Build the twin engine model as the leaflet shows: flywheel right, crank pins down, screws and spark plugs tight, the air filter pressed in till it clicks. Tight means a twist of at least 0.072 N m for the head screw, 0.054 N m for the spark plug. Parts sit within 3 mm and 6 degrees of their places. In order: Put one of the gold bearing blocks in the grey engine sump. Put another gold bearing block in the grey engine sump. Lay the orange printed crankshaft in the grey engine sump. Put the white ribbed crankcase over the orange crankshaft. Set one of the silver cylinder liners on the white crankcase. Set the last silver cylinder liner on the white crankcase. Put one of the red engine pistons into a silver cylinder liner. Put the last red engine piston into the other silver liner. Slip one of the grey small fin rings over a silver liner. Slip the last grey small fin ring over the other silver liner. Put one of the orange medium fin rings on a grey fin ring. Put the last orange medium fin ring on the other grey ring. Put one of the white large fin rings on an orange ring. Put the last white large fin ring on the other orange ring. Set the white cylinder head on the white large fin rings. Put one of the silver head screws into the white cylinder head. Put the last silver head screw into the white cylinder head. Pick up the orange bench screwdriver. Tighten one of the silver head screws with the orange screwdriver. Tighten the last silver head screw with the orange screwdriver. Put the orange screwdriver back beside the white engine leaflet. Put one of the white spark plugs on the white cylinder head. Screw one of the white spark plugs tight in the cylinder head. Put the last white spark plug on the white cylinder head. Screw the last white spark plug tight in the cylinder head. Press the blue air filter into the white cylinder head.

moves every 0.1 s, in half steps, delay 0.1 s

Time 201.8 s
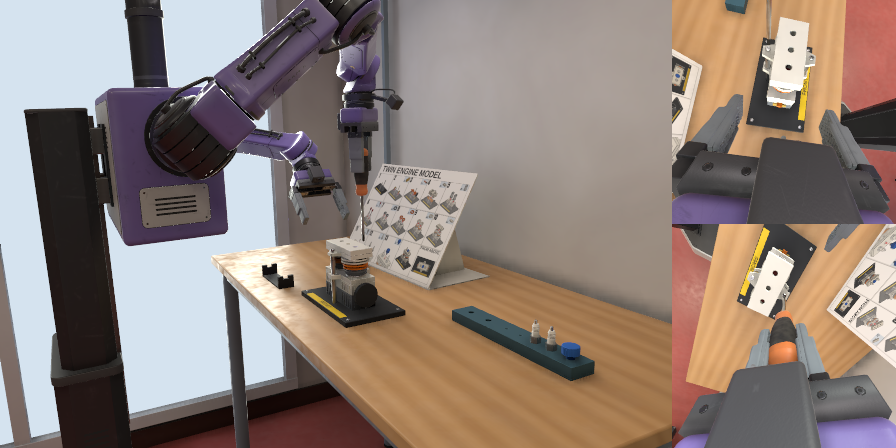C511 R512532548500600499525501597029e506464466 L491561569530571436410500457094e398509636

R502502499500366500500
R500502500500366500500e535554493
R500502500500370500500
R500502500500406500500
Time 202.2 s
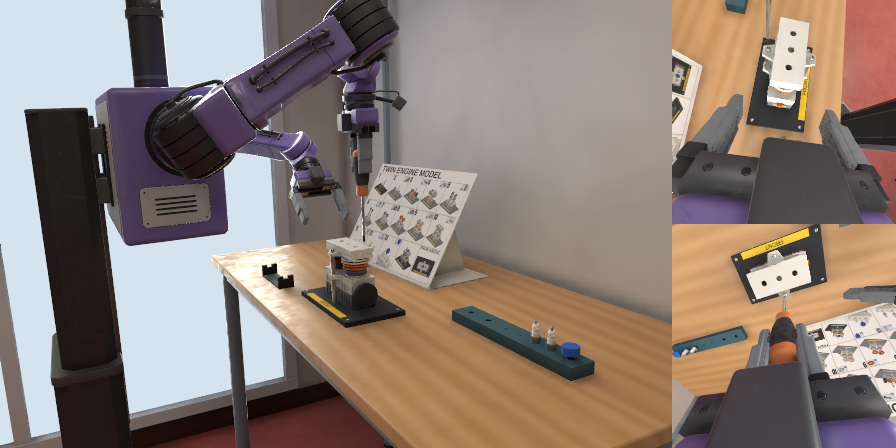C511 R512533548501600499449501586029e512473465 L491561569530571436410500457094e398509636

R500500500500448500500
hold
hold
hold
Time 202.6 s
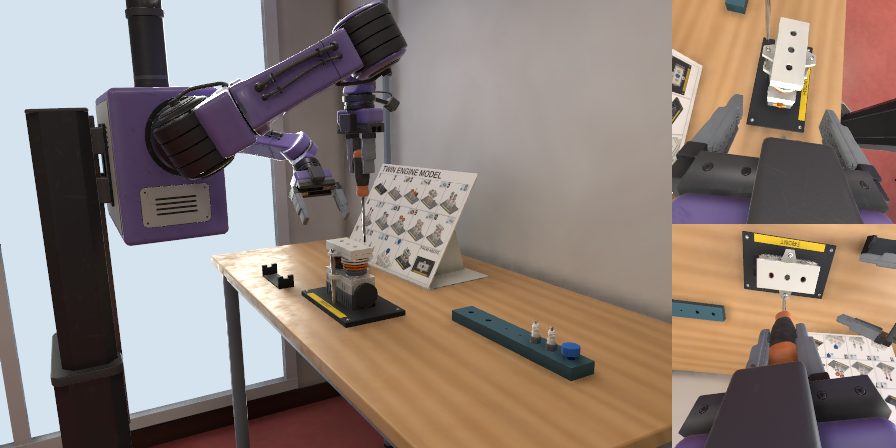C511 R512533548501600499431501572029e513475464 L491561569530571436410500457094e398509636

R500500500
hold
R500504500501500502500
R497506499
R497508499
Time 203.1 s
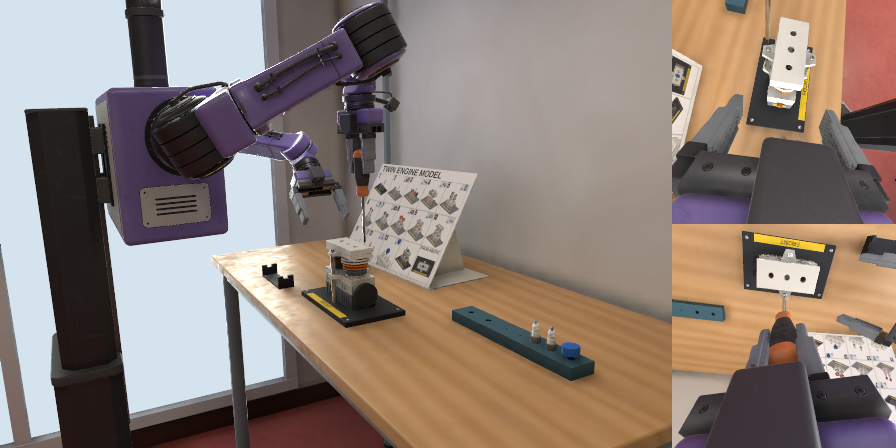C511 R512533548501600499431501572029e513476464 L491561569530571436410500457094e398509636

R497508499
R500508500
R500510500
R500510500
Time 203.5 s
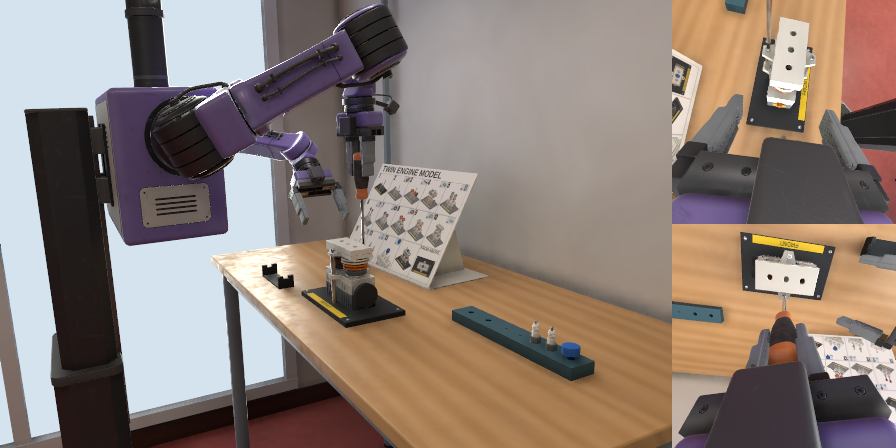C511 R512535548500600500431501572029e514476464 L491561569530571436410500457094e398509636

R500500500
hold
hold
hold
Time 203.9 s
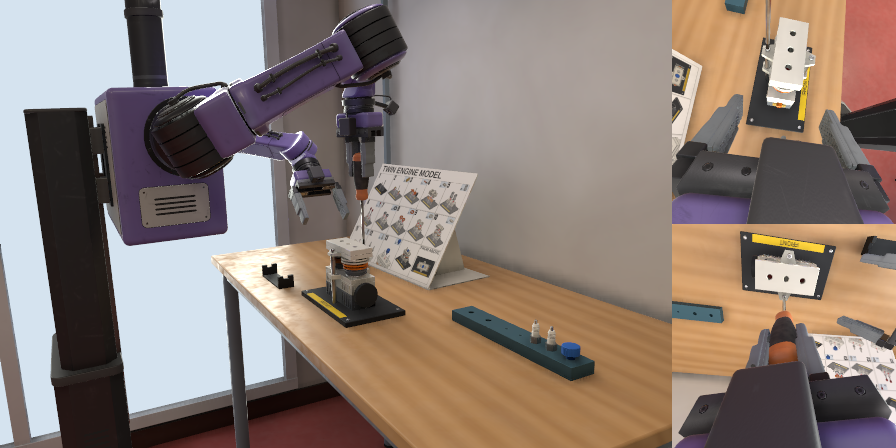C511 R512535548500600499431501572029e514476464 L491561569530571436410500457094e398509636

hold
hold
R500500500500550500500
R500502500500600500500
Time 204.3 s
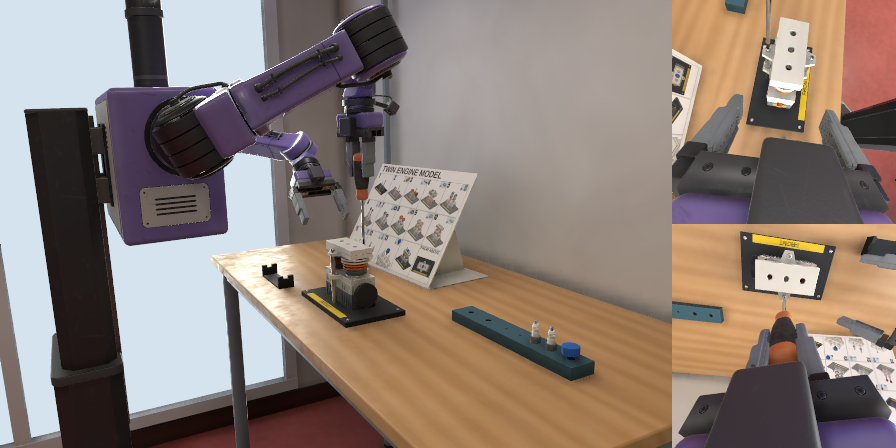C511 R511535548500600500435501576029e513475464 L491561569530571436410500457094e398509636

R500502500500638500500e469448506
R497502499500648500500
R498502501500650500500
R500502500498652501500e457446513
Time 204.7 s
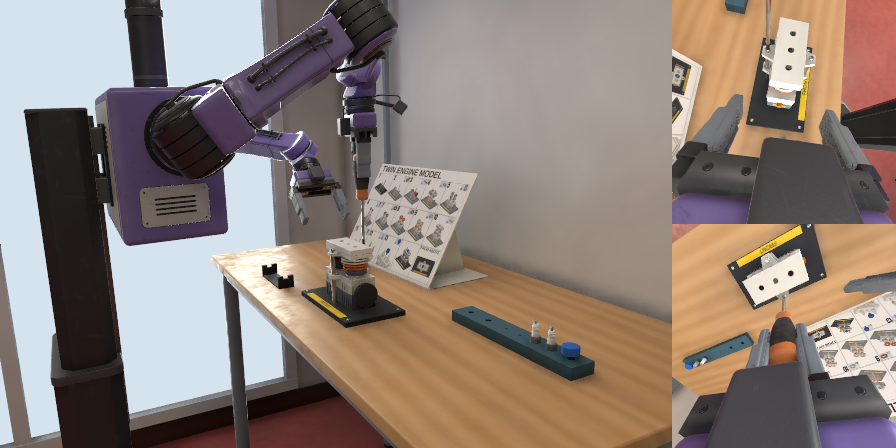C511 R511535548500600500512500599029e507466465 L491561569530571436410500457094e398509636

R500502500498652501500
R500502500498652501500
R500502500498652501500e447452521
R498502501498652501500
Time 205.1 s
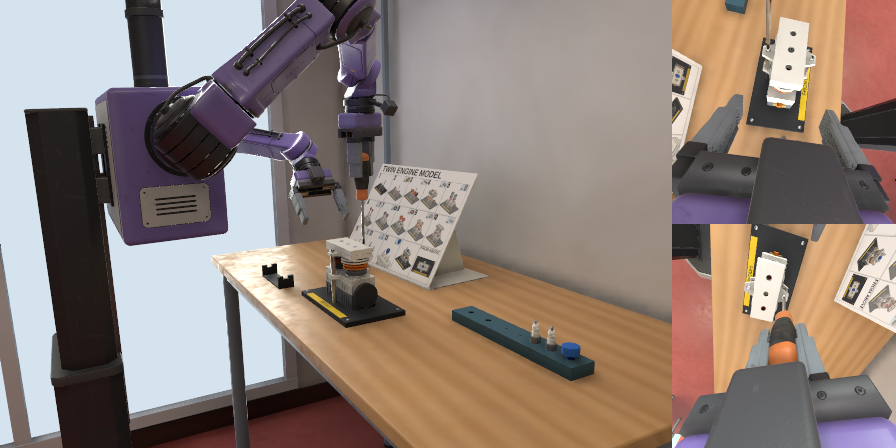C511 R512535548499600500585501553029e499457468 L491561569530571436410500457094e398509636

R498502501498652501500
R497502499498652501500e436460530
R497502499500652500500
R497502499500652500500
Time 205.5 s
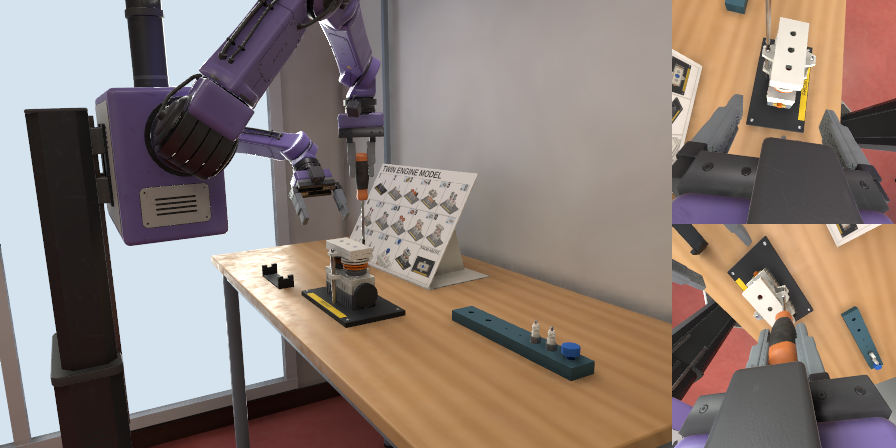C511 R512535548499600501594501467029e488450473 L491561569530571436410499457094e398509636

R498502501498652501500
R498502501498652501500e433480541
R498502501498652501500
R498502501500652500500e458492527
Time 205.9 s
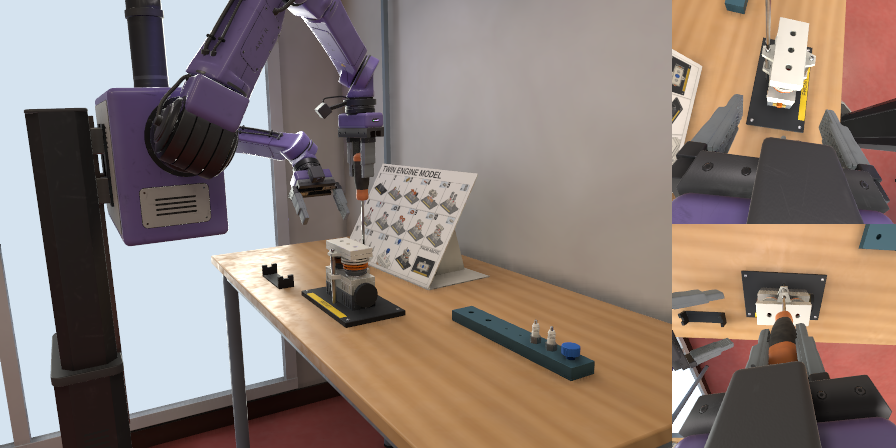C511 R512535548500600500534501406029e477446479 L491561569530571436410500457094e398509636

R498502501500652500500e479496512
R498502501500652500500e491500505
R500502500501652502500e498500501
R500502500501644502500e493500504
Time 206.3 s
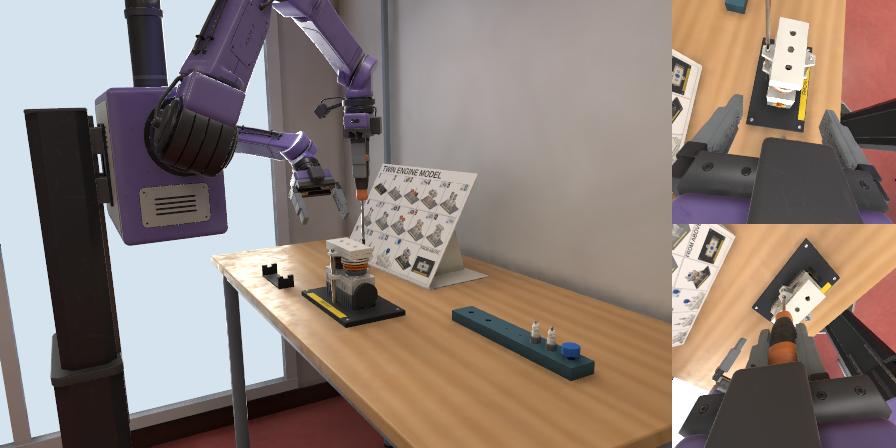C511 R512535548501600500457500410029e473445482 L491561569530571436410500457094e398509636

R500496500500602500500
R498492501500546500500
R498490501500468500500
R497492499500406500500e546504467
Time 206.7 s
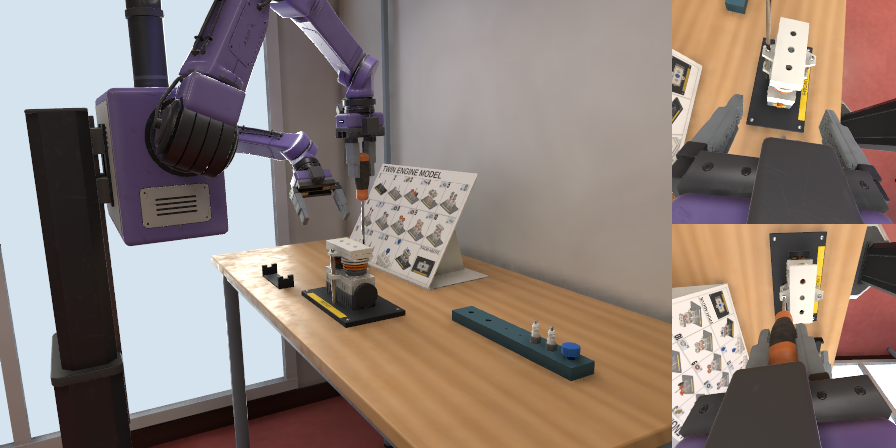C511 R512534548500600500417500444029e472445482 L491561569530571436410500457094e398509636

R499498498500366500500
R502500499501352502500
R502500499501350502500
R500498500501350502500e574530460
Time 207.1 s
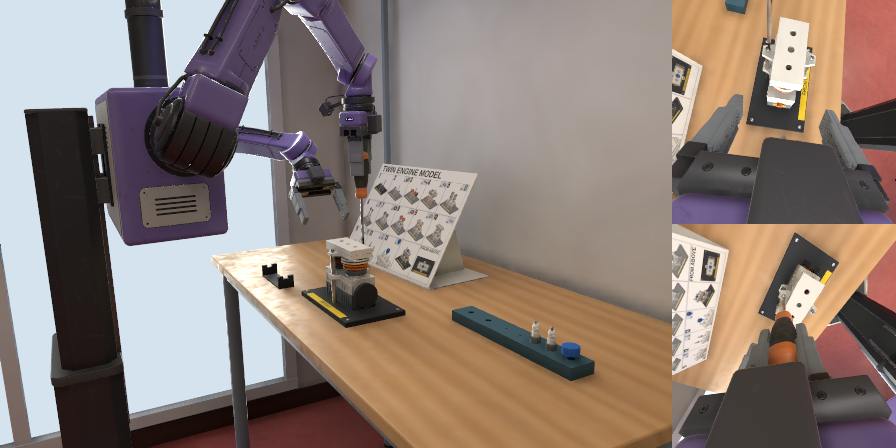C511 R511534548500600500477500403029e483447475 L491561569530571436410500457094e398509636

R500498500500350500500
R500498500500348500500
R502500499500348500500
R500500500500348500500
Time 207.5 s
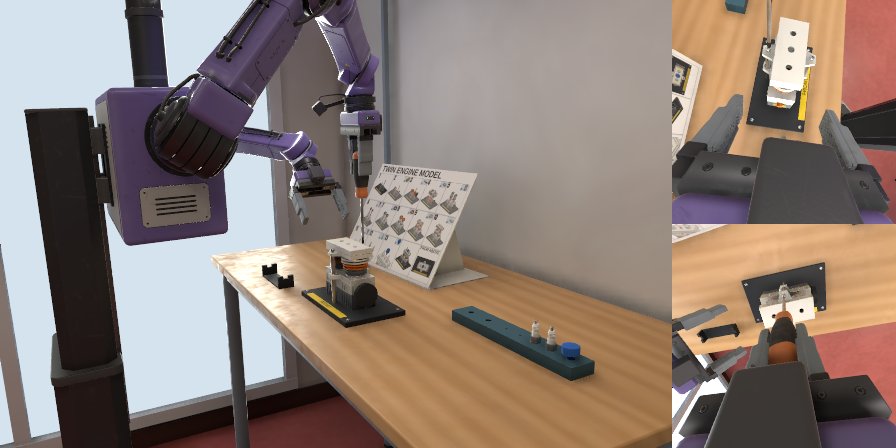C511 R511534548499600500561500421029e495453470 L491561569530571436410500457094e398509636

R500500500500348500500
R500500500500348500500e555552480
R499500498501348502500
R501500497501350502500
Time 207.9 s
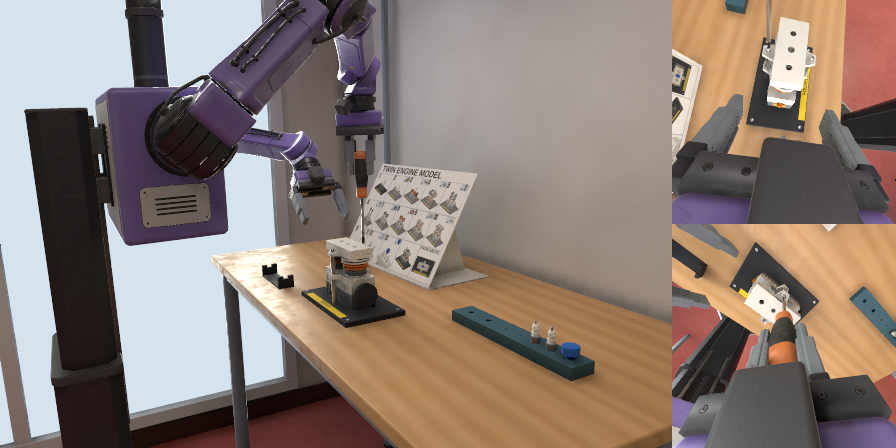C511 R511534548499600500600501498029e504462466 L491561569530571436410500457094e398509636

R502500499500350500500e544556488
R500500500500348500500
R500500500500348500500e540560493
R500500500500348500500
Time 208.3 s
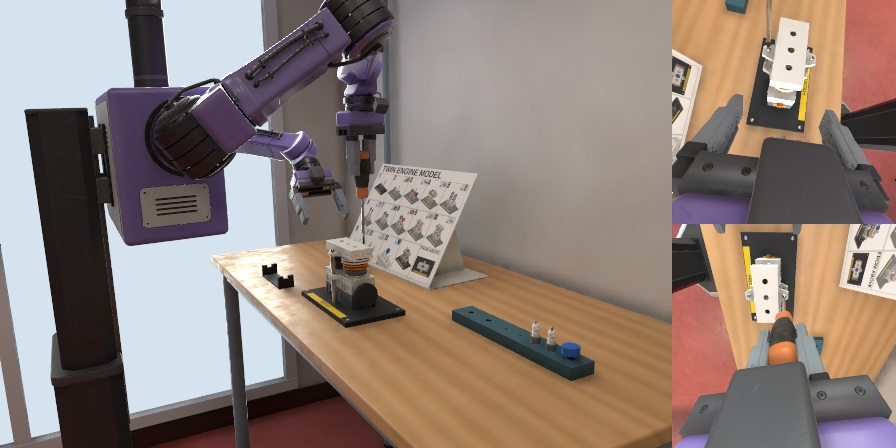C511 R512534548499600499565501576029e511471465 L491561569530571436410500457094e398509636

R500500500500348500500e533562497
R500500500500348500500
R500500500501348502500
R500500500501356502500e522558501
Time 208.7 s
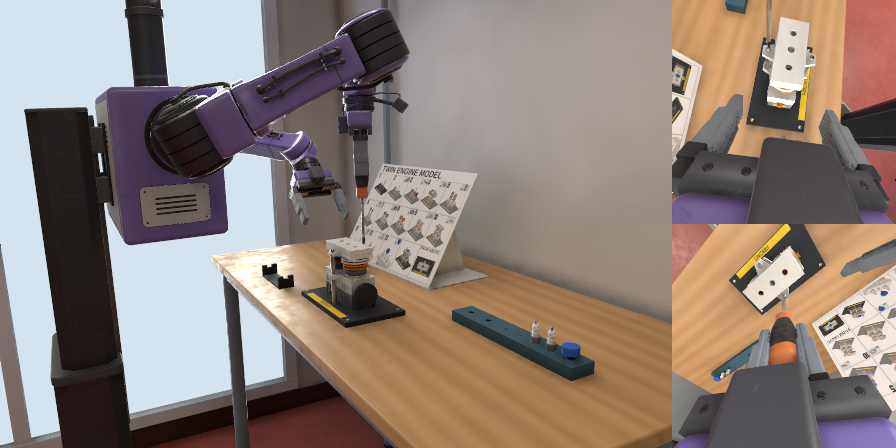C511 R512534548500600499470501595029e516481465 L491561569530571436410500457094e398509636

R500502500500398500500
R499502498500446500500
R499504498
R499508498
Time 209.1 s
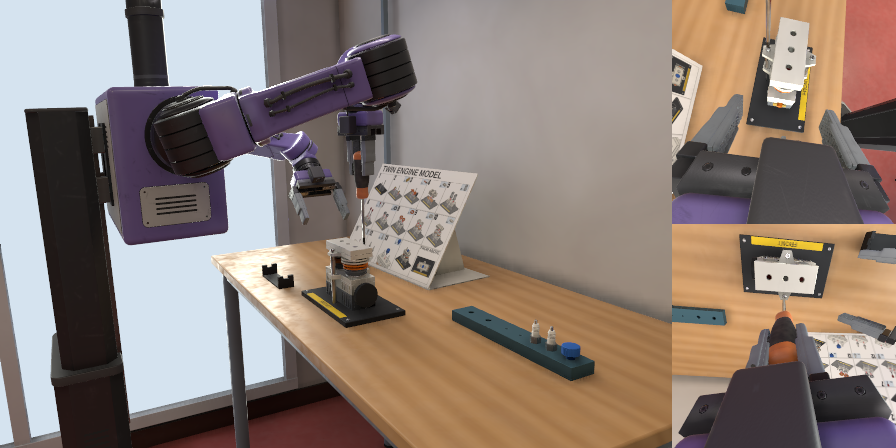C511 R512534548500600499432501573029e518486465 L491561569530571436410500457094e398509636

hold
R500504500500500500500
hold
hold
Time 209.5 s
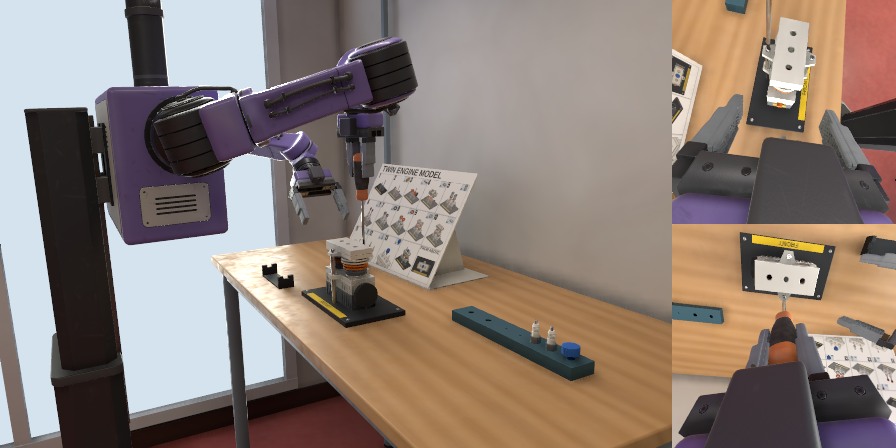C511 R512535548500600499431500573029e518487465 L491561569530571436410500457094e398509636

R500502500500548500500
R500502500500598500500e487464498
R500502500500638500500
R500502500499650498500e478446499
